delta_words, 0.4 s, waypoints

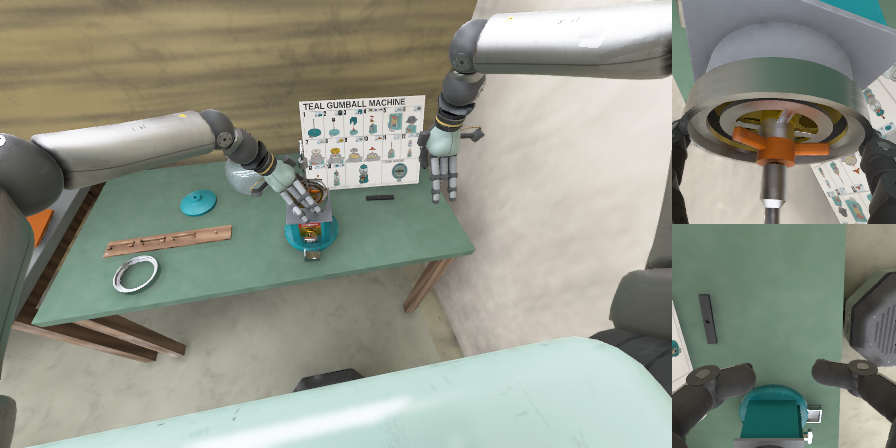R 250 461 517, 0 100 0, 15 1 -99, 35, tips 0 -28 129, 23 99 132, 0 26 131, -23 103 129. L -91 538 525, 54 82 20, -34 -1 94, 116, tips 0 63 149, 23 -104 128, 0 -71 148, -23 -103 128. Base. Camera 726, 0 80 60, 100 0 0

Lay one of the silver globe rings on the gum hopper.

R open 1t500500500i500504496m500500500r500500500 L left 1 down 1 away 1 close 15t500481503i500500500m500525506r500500500 B500500500
